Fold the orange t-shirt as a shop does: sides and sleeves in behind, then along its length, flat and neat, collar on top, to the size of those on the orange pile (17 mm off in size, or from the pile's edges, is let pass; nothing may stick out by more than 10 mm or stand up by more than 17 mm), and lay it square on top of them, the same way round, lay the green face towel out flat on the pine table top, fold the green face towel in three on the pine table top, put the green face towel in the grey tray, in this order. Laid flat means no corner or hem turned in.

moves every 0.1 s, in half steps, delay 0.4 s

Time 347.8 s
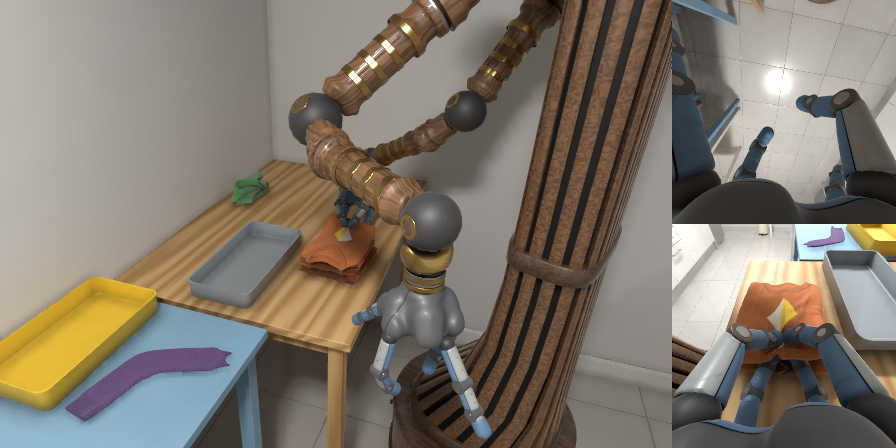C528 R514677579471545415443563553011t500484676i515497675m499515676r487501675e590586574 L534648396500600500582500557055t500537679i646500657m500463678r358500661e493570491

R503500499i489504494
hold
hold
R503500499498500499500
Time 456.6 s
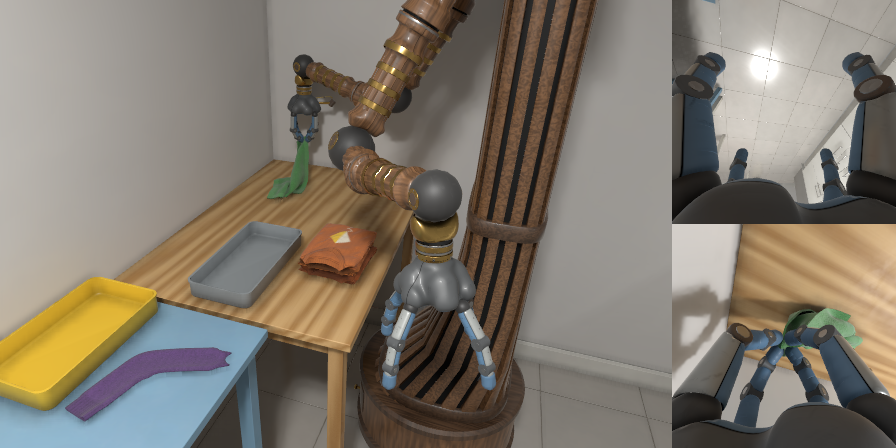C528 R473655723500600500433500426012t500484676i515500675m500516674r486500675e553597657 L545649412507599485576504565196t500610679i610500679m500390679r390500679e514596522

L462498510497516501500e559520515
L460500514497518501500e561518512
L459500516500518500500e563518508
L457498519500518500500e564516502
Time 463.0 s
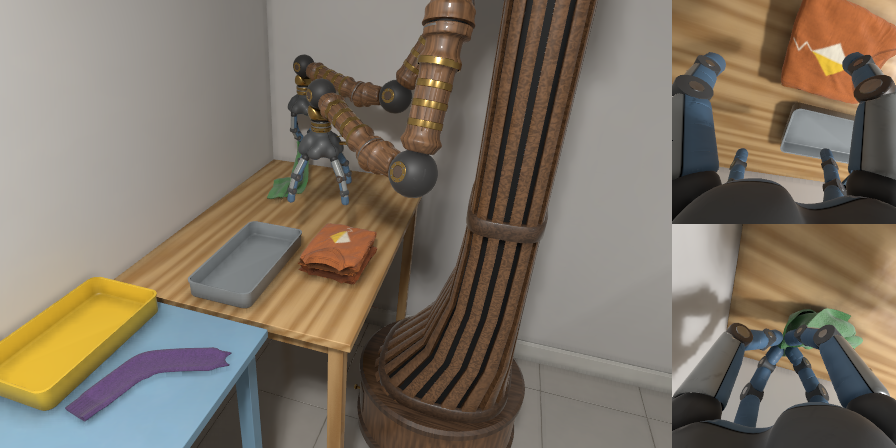C528 R473656723500600500433500426012t500484676i515500675m500516674r486500675e554597657 L492650590500600500565500424196t500610679i610500679m500390679r390500679e546603504

L502500496
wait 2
L501500507t500499500i499500500m500501500r501500500
L502500514t500498500i497500501m500503501r504500501
L502500519t500494502i490500503m500510503r510500503
L501502521t500496500i496500500m500505500r504500500
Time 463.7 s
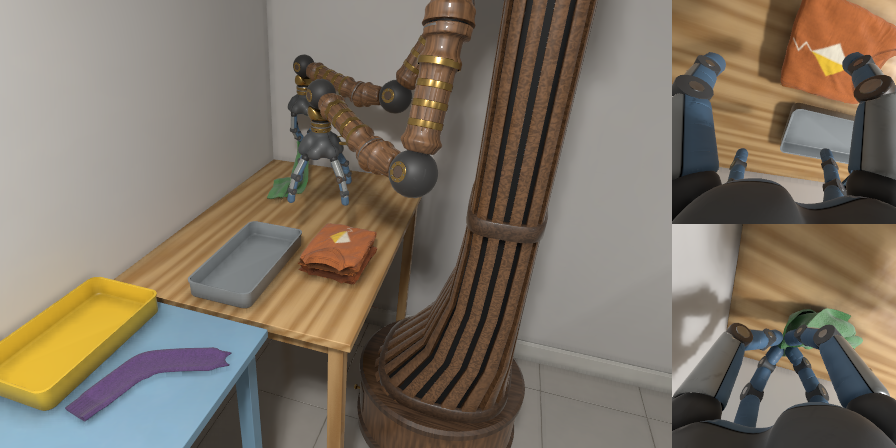C528 R473656723500600500433500426012t500484676i515500675m500516674r486500675e554597657 L492650589500600500565500424196t500610679i610500679m500390679r390500679e547603503

L500502522t500497499i498500499r503500499
L502502523t500496499i500500498m500500498r501500498
L501504525t500498499i498500499m500503499r503500499
L499504526t500497500i497500500m500504500r504500500
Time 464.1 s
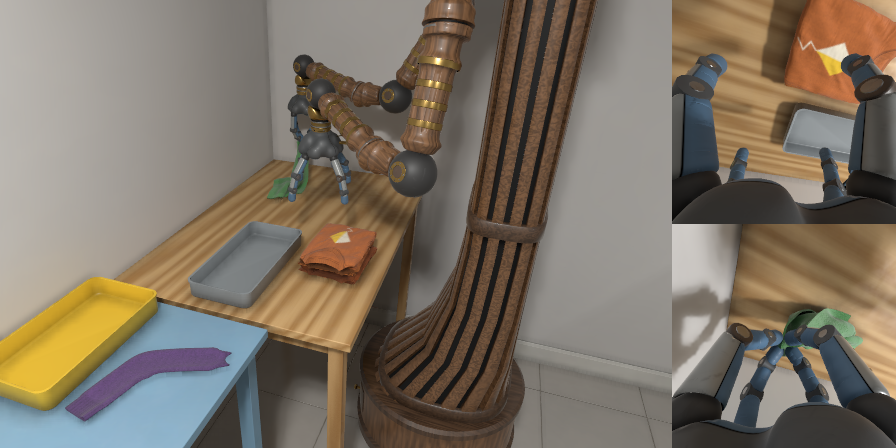C528 R473656723500600500433500426012t500484676i515500675m500516674r486500675e554597657 L492651592500600500565500424194t500607680i606500680m500394680r394500680e547604507

L500504529t500497500i496500500m500505500r505500500
L501504529t500496500i496500500m500505500r505500500
L500506531t500497500i496500500m500505500r505500500e521510552
L500506531t500495500i496500500m500505500r505500500e530510559
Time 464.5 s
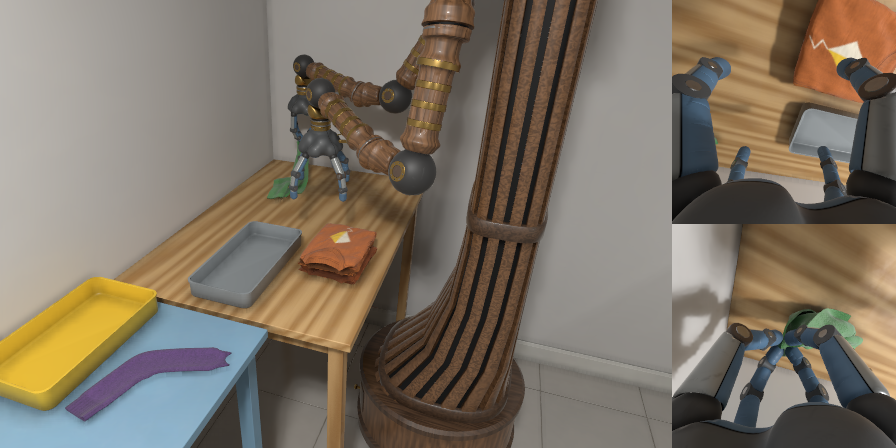C528 R473656723500600500433500426012t500484676i515500675m500516674r486500675e554597657 L492652598501600500565500424184t500602679i602500679m500399679r399500679e548606513

L500506533t500497500i496500500m500505500r505500500
L499508535t500495500i494500500m500505500r505500500
L501510536499502502500t500498500i496500500m500505500r505500500
L499510535t500495500i495500500m500505500r505500500
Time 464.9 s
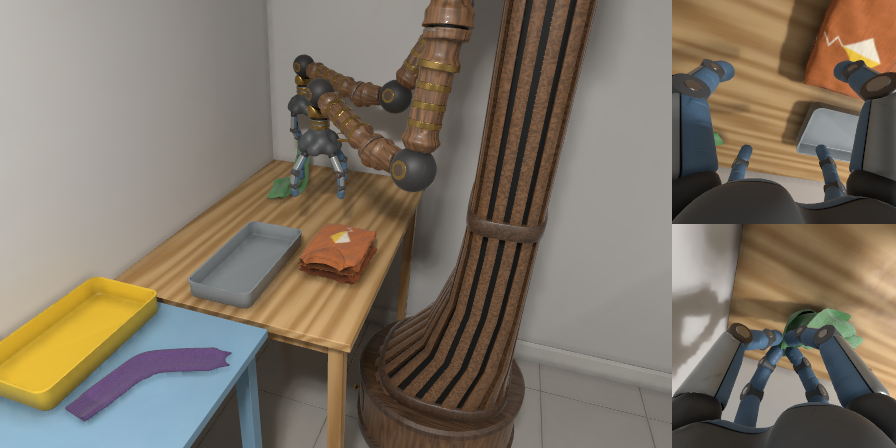C528 R473656723500600500433500426012t500484676i515500675m500516674r486500675e554597657 L491653603501600500565500424174t500598679i598500679m500404679r404500679e550608522

L499510535t500492500m500505500r505500500
L499510535t500495500i494500500m500505500r505500500
L499510535t500496500i496500500m500505500r505500500
L499512535t500497500i494500500m500505500r505500500
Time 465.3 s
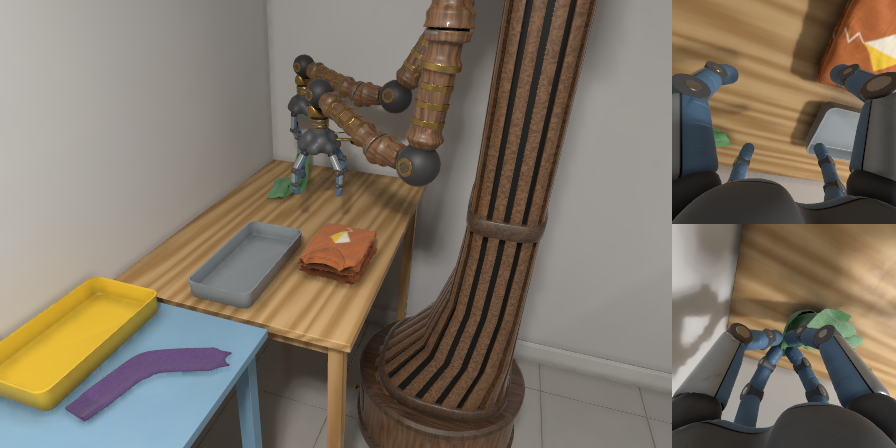C528 R473656723500600500433500426012t500484676i515500675m500516674r486500675e554597657 L491655612501600500564499423162t500592679i591500679m500411679r411500679e555609534

L498512537t500497500m500505500r505500500
L498512537t500496500i496500500m500505500r505500500
L499514535i496500500m500504500r504500500
L499514535t500495500i496500500m500505500r505500500
